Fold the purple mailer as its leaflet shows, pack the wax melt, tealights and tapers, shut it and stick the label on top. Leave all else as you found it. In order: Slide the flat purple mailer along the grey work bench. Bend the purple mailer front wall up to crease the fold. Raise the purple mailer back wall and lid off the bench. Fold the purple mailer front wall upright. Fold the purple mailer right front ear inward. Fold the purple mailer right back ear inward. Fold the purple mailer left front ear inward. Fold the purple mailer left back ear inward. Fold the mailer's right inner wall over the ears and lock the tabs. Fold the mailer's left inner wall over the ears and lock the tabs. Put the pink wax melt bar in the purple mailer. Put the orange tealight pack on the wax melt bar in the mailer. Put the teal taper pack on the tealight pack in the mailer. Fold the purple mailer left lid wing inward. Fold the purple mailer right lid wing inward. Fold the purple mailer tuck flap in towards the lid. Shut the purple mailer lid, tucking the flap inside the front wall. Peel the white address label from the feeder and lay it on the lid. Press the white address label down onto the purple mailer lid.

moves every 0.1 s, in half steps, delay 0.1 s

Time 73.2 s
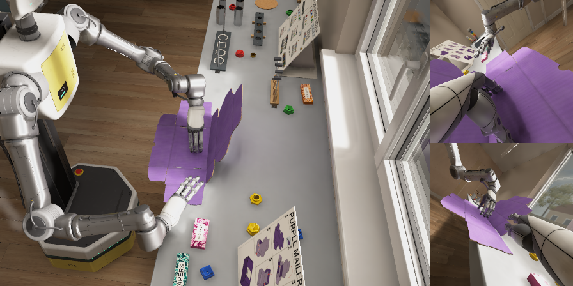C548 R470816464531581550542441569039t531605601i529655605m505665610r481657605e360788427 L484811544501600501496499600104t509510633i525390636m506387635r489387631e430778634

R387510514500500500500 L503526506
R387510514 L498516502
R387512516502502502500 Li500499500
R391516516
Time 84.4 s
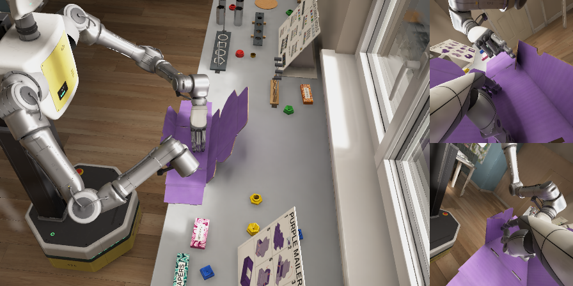C548 R466807505497599514475485596000t527586602i530620631m505543571r489541564e402775437 L485813545501600498495502600104t509510633i525387635m506387635r489387631e429779634

R491500513490488497500
hold
Ri501500500
hold
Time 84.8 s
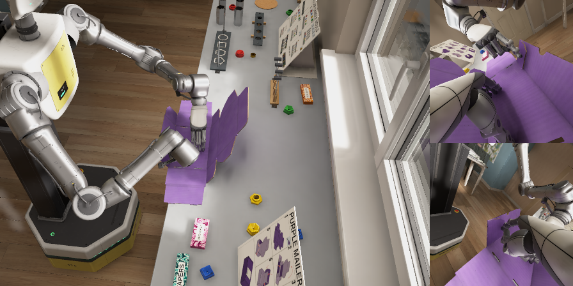C548 R466807506497599510470490595000t527586602i530620630m505543571r489541564e403774438 L485813545501600498495502600104t509510633i525387635m506387636r489387631e429779634

Lm500501501
R498498500i501499501
hold
Ri501499501
Lm500502501
Ri501499500
Ri501500500
hold
Ri501500500
hold
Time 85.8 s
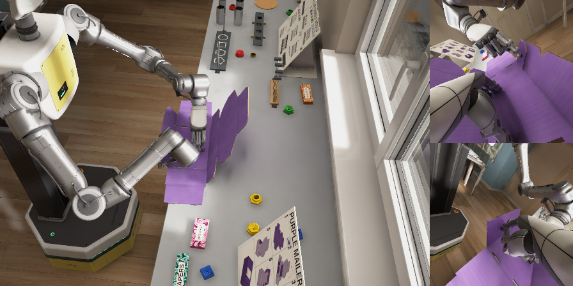C548 R465807506497599510470490595000t527586602i531619631m505543571r489541564e403774438 L485813545501600498495502600104t509510633i525387635m507387635r489387631e429779634

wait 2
R507498487508510503500
R515498474519520504500i501500499
R518500466523526504500i500500499
R514504464523526504500
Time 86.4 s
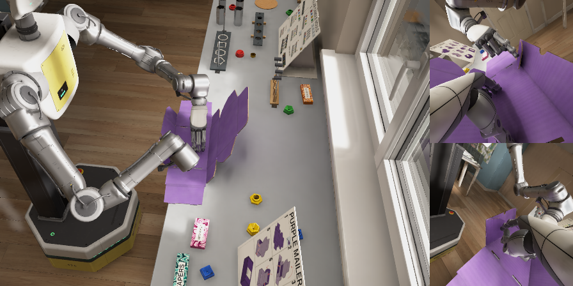C548 R467806504497599516477483596000t527586602i532618631m505543571r489541564e401775437 L485813545501600498495502600104t509510633i525387635m507387635r489387631e429779634

R510506463521528504500i500499500e459524492
R506508463516528502500i499500500
R500508462512530501500
R496508460506532499500
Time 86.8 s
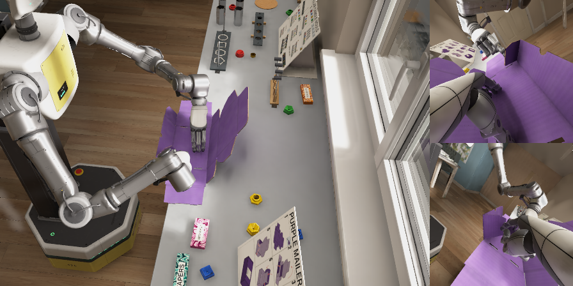C548 R470807496499595532499468595000t527586602i531618630m505543571r489541564e390781433 L485813545501600498495502600104t509510633i525387635m507387635r489387631e429779634

R487508453502534500500
R482506448500534498500i500500501
R495498436498528500500 Lm500503502
R516490426494520501500
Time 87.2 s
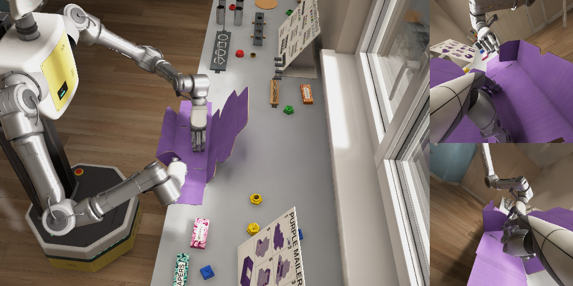C548 R468809486508594533521466592000t527586602i531619631m505543571r489541564e377783428 L485813545501600498495502600104t509510633i525387635m506387635r489387631e429779634

R536490424492514503500
R549494432492512503500
R562502445494510501500
R572510458494510501500
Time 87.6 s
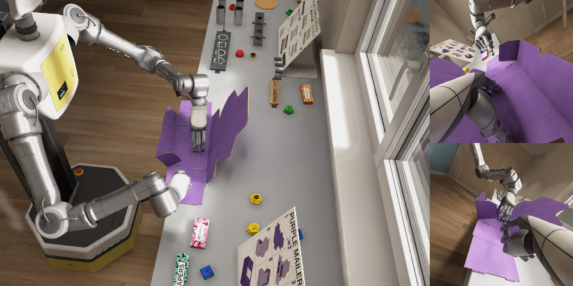C548 R476808471509596528531471590000t527586602i531618631m505543571r489541564e382777425 L485813545501600498495502600104t509510633i525387635m507388635r489387631e429779634

R577516465494508501500
R580516473494506501500 Lm500502502
R583514489496504500500
R581512509
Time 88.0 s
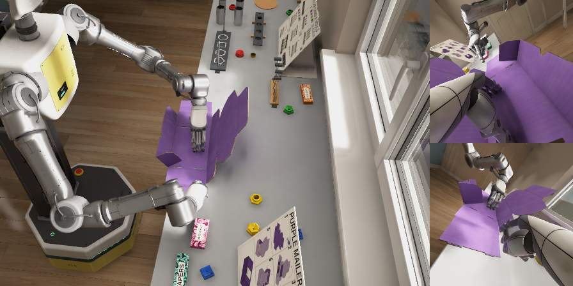C548 R490811464509596525536473589000t527586602i531618631m505543571r489541564e393774428 L485813545501600498495502600104t509510633i525387635m507388635r489387631e429779634

R559506528
R533500541
R509498545 Lm499501501
R495498543
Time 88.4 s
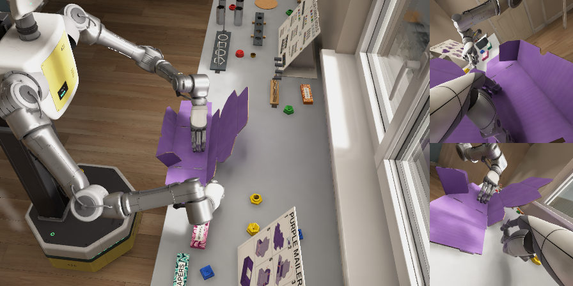C548 R503812469509597524537474589000t527586602i531618631m505543571r489541564e405771437 L485813545501600498495502600104t509510633i525387635m507388636r489387631e429779634

R469494534502500498500
R446488524506496497500
R438486523508492497500
R441486533508488497500i501501499
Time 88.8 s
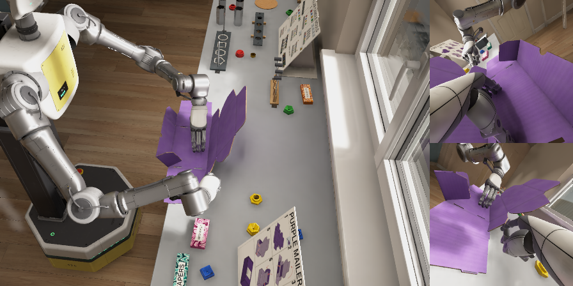C548 R496811475510596526535472589000t527586602i530618632m505543571r489541564e397776434 L485813545501600498495502600104t509510633i525387635m506387635r489387631e429779634

R455488547510486497500
R468490558512486497500
R481492562512494497500
R493492561510506497500i502502499
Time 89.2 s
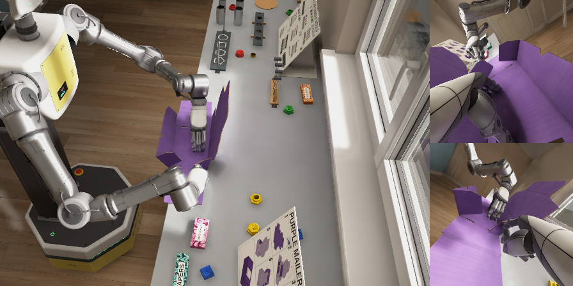C548 R487808485510594534527465590000t527586602i530617631m505543571r489541564e393781435 L485813545501600498495502600104t509510633i525387635m506387635r489387631e429779634

R500494554504520500500
R505494548496528502500 Lm500501501
R511492541489530505500
R512492539483530510500i500502500
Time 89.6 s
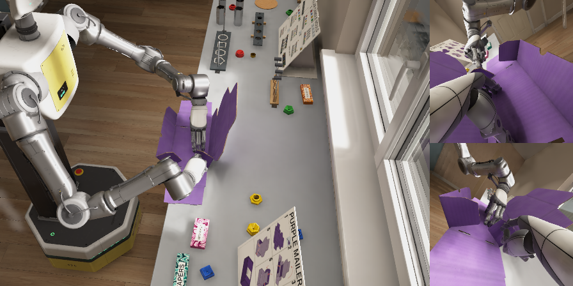C548 R488807496515594532540465585000t527586602i532617631m505543571r489541564e390785438 L485813545501600498495502600104t509510633i525387635m506387635r489387631e429779634

R516494534481528510500
R515498529479528512500i500502500
R515502525479528514500i500502499
R515502523481526514500
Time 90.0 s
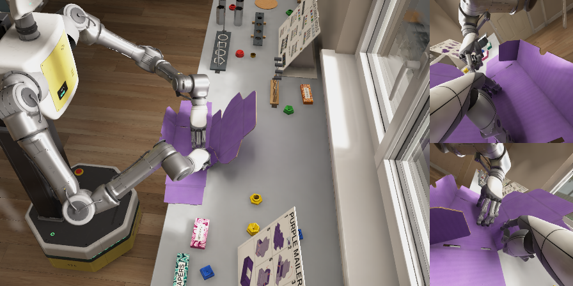C548 R491807502511598516559480578000t527586602i532619631m505543571r489541564e395785443 L485813545501600498495502600104t509510633i525387635m506387635r489387631e429779634

R509502513487516507500i499502499
Ri499501500 Lm500502502
hold
R498500500500500500500
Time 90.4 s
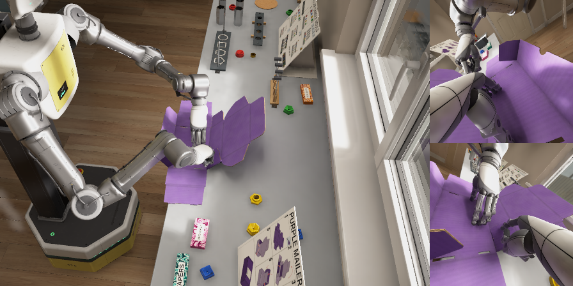C548 R492807504507599508567489573000t527586602i531620630m505543571r489541564e397785446 L485813545501600498495502600104t509510633i525387635m506387635r489387631e429779634

hold
R500500500i499499500
hold
hold
Ri500499501
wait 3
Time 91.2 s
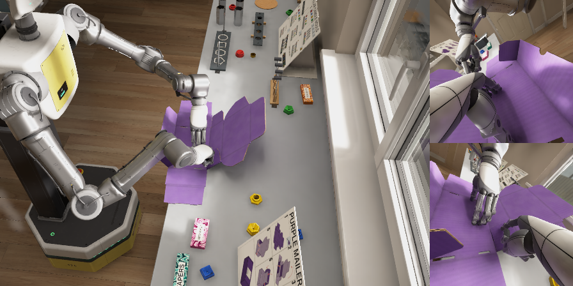C548 R492807504507599508567489573000t527586602i531619631m505543571r489541564e397785446 L485813545501600498495502600104t509510633i525387635m506387635r489387631e429779634

Ri500500499
hold
Ri500499500
hold
R498500498500498500500 Lm500503501
R493498491508490495500
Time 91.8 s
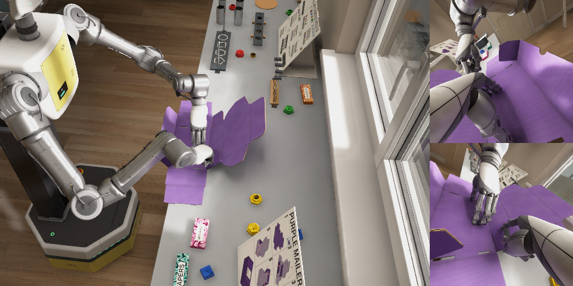C548 R492807504507599508567489574000t527586602i531618631m505543571r489541564e397785446 L485813545501600498495502600104t509510633i525387635m506387635r489387631e429779634

R486496483515480488500
R483496478519476486500
R485498475519476486500
R487502473521476488500
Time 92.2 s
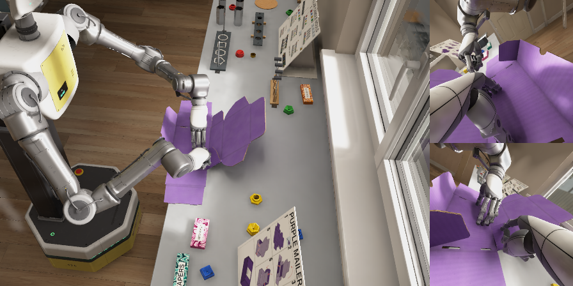C548 R490807500514597521553475581000t527586602i531618631m505543570r489541564e392785440 L485813545501600498495502600104t509510633i525387635m506387635r489387631e429779634

R487504473521474490500
R488506467515472492500i500501500
R490504461510470495500 L496510502
R494504446502472500500 L497496506506498501500
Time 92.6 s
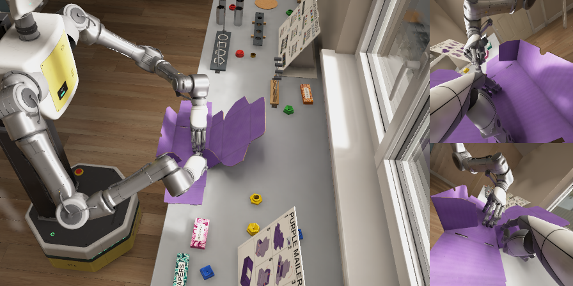C548 R488807495515593534537463585000t527586602i531619631m505543570r489541564e390784436 L485813545501600498495502600104t509510633i525387635m506387635r489387631e429779634

R493502436496474502500 L498482518506496501500
R482486428 L502482554
R464466428496496502500 L501490582m500499500
R451446443490506503500 L499512564m500498499
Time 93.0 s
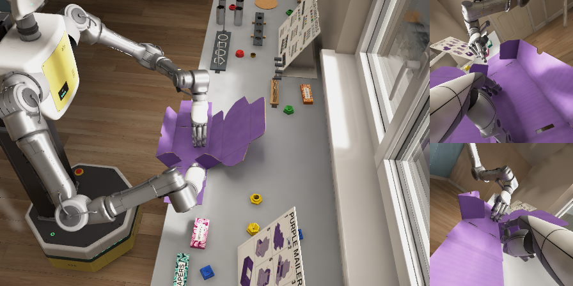C548 R484805479510593535524464590000t527586602i531619631m505543570r489541564e390776428 L485811555500600501494499600104t509510633i525387635m506390636r489387631e427777642

R448434464485514506500 L497526528
R450426485481520508500 L498522504
R456428499481520508500
R472454505489514505500
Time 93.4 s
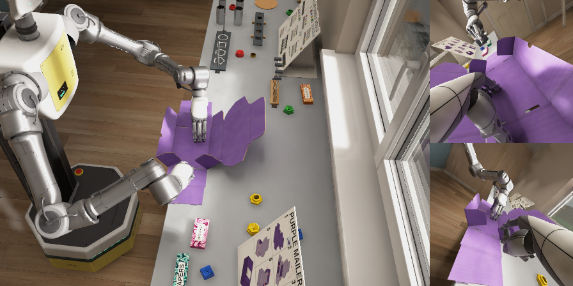C548 R473791474509597521537477590000t527586602i531619631m505543570r489541564e381770418 L485813558501600499494501600104t509510633i525387635m507388634r489387631e425778644

R490484505
R500498504500500502500 L500512500
R500500502 Lm500500502
hold
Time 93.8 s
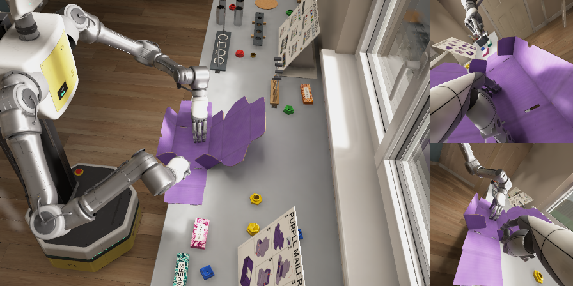C548 R472789474508598519539479590000t527586602i531619631m505543570r489541564e381769417 L486813558501600499494502600104t509510633i525387635m507388634r489387631e425778644

Rt498493509i499499501m500499503r500500501 Lm499499502
Rt493471526i497497502m500498521r500497515
Rt487441533i495495503m500527555r499510548
Rt485418522i495494503m501562560r498549564 Lm498499502
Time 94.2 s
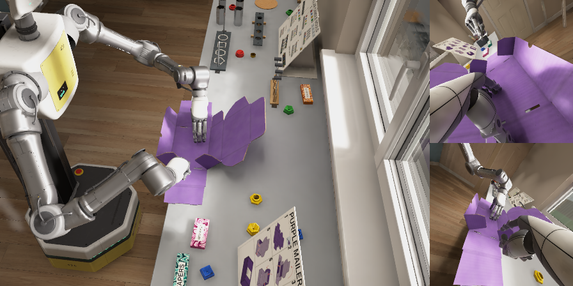C548 R472789474508598519539479590000t523569620i529617633m505540583r489537573e381769417 L486813558501600498494502600104t509510633i525387635m507388635r489387631e425778644

Rt490441509r499567550
Rt494461497m501544510r501560518
Rt498483496m501520500r501530500 Lm498498501
Rr501513498
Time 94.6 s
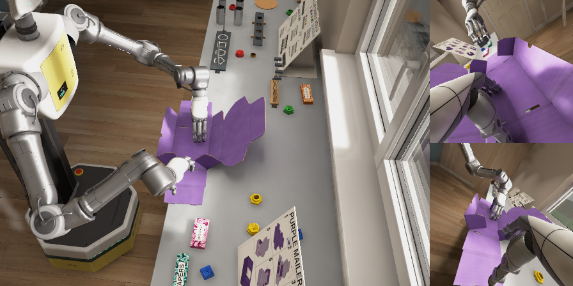C548 R472789474508598519539479590101t509494634i525612635m506609636r489608632e381769417 L485813558501600498494502600104t509510633i525387635m507388636r489387631e425778644

R498496500500502500500t500499500i500499501m500497500r500500499
R492488501498514502500t501506501i500495501m500490500r500494500 Lm498498501
R486478502496528502500t501509501i500492501m500488500r500490500
R482472504496536502500t502511500i500491500m500490500r500490500e473508495
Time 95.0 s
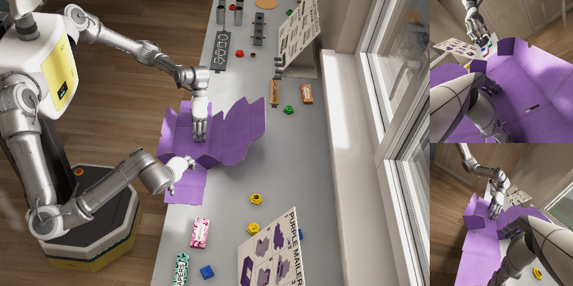C548 R471787474509598517548480586092t510497634i525607636m507603635r489605631e378769416 L485813558501600498494502600104t509510633i525387635m507388636r489387631e425778644

R481474510498538504500t502509500i500490500m500490500r500489500 Le502506486
R482478522498538504500t501509500i500491500m500490500r500489500 Lm498498500
R482482536496538504500t501509500i500491500m500495500r500495500
R482486560496536502500t500503500i500497500m500497500r500496500
